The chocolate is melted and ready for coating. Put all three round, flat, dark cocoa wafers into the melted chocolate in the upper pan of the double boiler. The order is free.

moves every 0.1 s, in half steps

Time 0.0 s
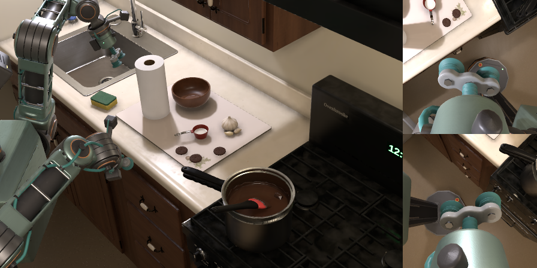C538 R432748536503578563599489509040e391706435 L421742649535594494488498401040e385685585

R502500499 L502500499
L509514507502502499500e499498504
L517534517504506501500e507500512
L527556528508510499500
L538574539512514498500
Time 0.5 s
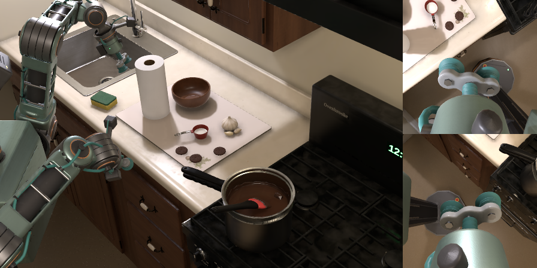C538 R432748535503578563599489509040e391706435 L426750653535593496483502401040e388685588

L546586545517520494500
L548588544520522491500
L545586541522524490500e575530537
L540584541525526493500
L540584539525526499500
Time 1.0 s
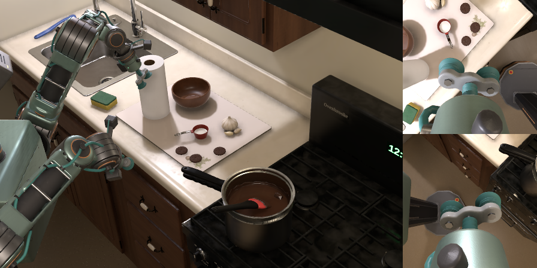C538 R432748536503578563599489509040e391705435 L437771663541591503465519408040e407692597

L541584536527526503500
L542584534527526505500
L542586534525526506500e571562521
L539588532522526509500e572570523
L539592532521526511500
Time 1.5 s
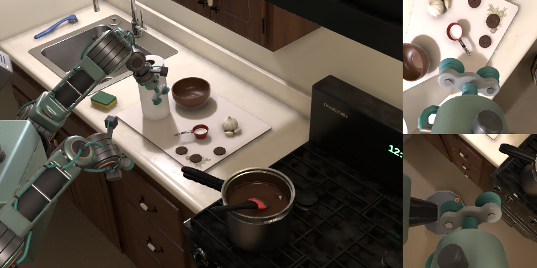C538 R433748535503578563599489509040e391706435 L449796673538591514441536427040e425707604

L537594531518524515500
L534598528516524515500
L532598524514522514500e554582519
L526596520512518510500e547582517
L520580514508514505500e535568513
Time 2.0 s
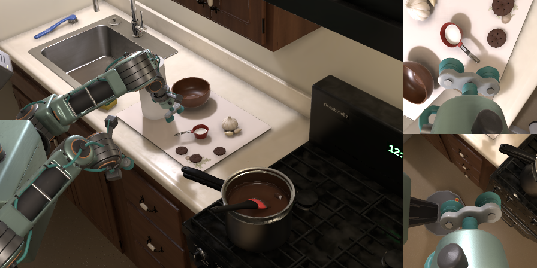C538 R433748536503578563599489509040e391705435 L457819679531593519426536444040e440727610

L512560509505510502500
L505534502
L500514500502502499500
hold
hold
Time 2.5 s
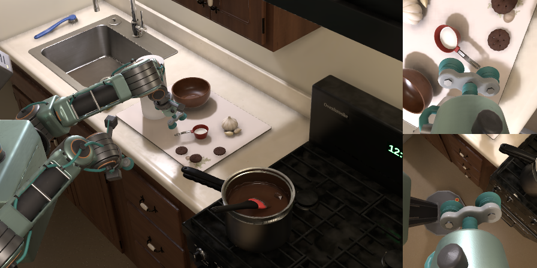C538 R432748536503578563599489509040e391705435 L459828680531593520423537448040e443734612

L501502497
L505522492499500503500
L512546485498500505460
L516566479496502508500
L519572476495502508500e518554496
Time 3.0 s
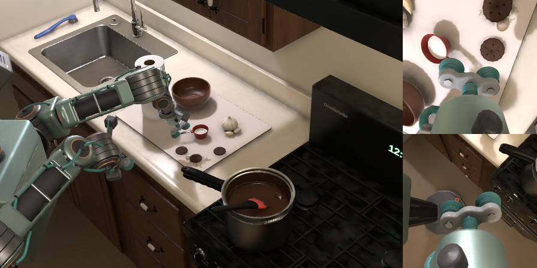C538 R432748535503578563599489509040e391705435 L461838677527595518421532448000e445740611

L517570483494502506500e516556498
L516564490496502506500e512550504
L512554498
L510542505
L506532506
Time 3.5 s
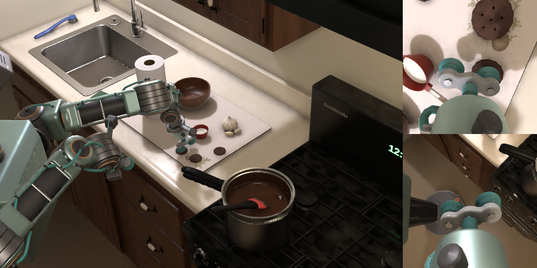C538 R432748536503578563599489509040e391706435 L465853675523596516419528448000e448752612

L506522504
L503514501
hold
hold
hold
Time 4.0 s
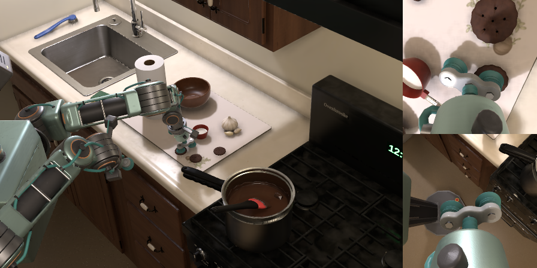C538 R432748535503578563599489509040e391706435 L465855675521597514419526448000e448754614

L497474499
L497444492504502494500
L503420478504508492500e491444463
L512408464505514490500e487440447
L525412446506518487500
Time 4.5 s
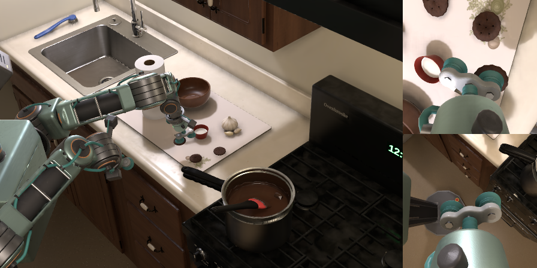C538 R432748536502578563599489509040e391705435 L466840671523596513416527452000e446743608

L537422433508522487500
L546432428508524482500
L549440423509526478500
L550446420507526478500e475472426
L551448418506528481500e475478430
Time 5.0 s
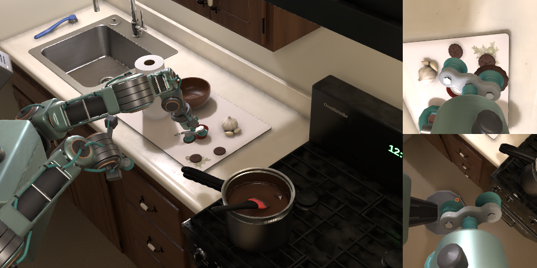C538 R432748535502578563599489509040e391705435 L476823652536593511412538473000e440731589

L553450417503530484500e469466445
L553452417502530489500e461444469
L553450417502530493500e455430489
L551450418502530493500e452430498
L551450418504532492500e455438506
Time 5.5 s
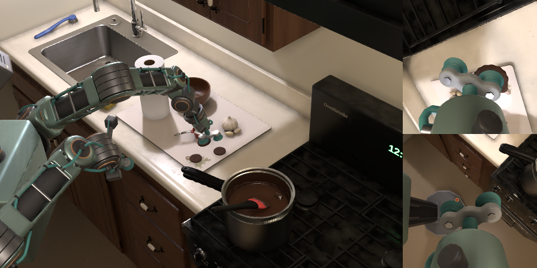C538 R432748535502578563599489509040e391705435 L490808627542591501409542501000e430717582

L552452415504532492500e459446511
L552454415504530494500e465452515
L551458413503528497500e473462518
L553462411503528497500e481476513
L555466410502526495500e491488510
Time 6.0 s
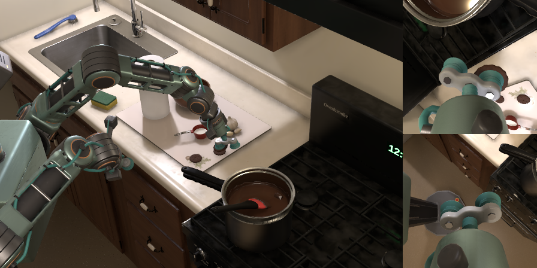C538 R432748536503578563599489509040e391706435 L504797604539592495412539527000e422707586

L554474408502524493500e500502494
L553480406501524491500e507512483
L551492407502522489500e510516488
L547498413500518489500
L537502431498512490500
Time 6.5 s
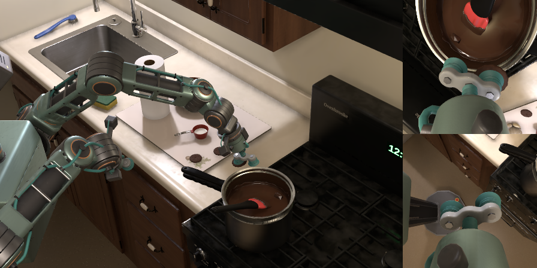C538 R432748535503578563599489509040e391706435 L516793579539592491419539544000e425711584

L527504452498508490500
L515504476497504491500
hold
L500500500495502491500
L501500502494502489500
